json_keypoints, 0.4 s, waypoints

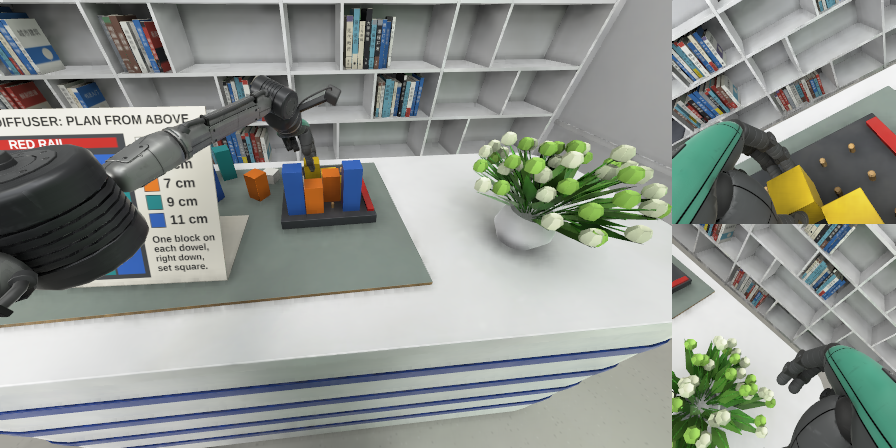R 579 -468 402, -1 1 -100, 98 20 -1, 63, tips 15 8 125, 24 86 126, 6 85 125, -10 40 66, -21 39 59. L 827 65 97, 9 -20 -97, -99 -12 -7, 36, tips 15 -19 125, 24 -70 126, 6 -70 126, -10 -43 57, -22 -42 52. Base. Head 0 22. Camera 243 0 389, 75 0 -66, 0 -100 0
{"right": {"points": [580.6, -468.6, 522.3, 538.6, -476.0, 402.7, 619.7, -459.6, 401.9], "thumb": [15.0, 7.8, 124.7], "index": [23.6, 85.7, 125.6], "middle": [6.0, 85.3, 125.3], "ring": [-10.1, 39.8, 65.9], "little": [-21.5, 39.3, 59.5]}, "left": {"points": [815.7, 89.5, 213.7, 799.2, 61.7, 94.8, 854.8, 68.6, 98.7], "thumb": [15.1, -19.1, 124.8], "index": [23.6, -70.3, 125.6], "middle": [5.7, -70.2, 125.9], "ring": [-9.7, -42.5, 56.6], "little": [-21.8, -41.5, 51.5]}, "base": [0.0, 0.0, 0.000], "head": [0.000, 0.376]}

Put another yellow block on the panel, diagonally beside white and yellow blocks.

{"right": {"points": [580.4, -468.4, 522.5, 538.3, -475.8, 403.0, 619.6, -459.4, 402.1], "thumb": [15.0, 7.6, 124.7], "index": [23.7, 85.3, 125.5], "middle": [6.0, 85.5, 125.3], "ring": [-10.2, 40.2, 65.0], "little": [-20.8, 39.3, 58.9]}, "left": {"points": [816.3, 89.7, 201.7, 807.5, 62.9, 83.4, 847.7, 67.9, 86.2], "thumb": [15.5, -31.7, 122.6], "index": [23.4, -64.3, 124.5], "middle": [5.7, -64.7, 123.9], "ring": [-9.8, -42.5, 57.0], "little": [-21.4, -40.9, 51.2]}, "base": [0.0, -0.1, 0.000]}
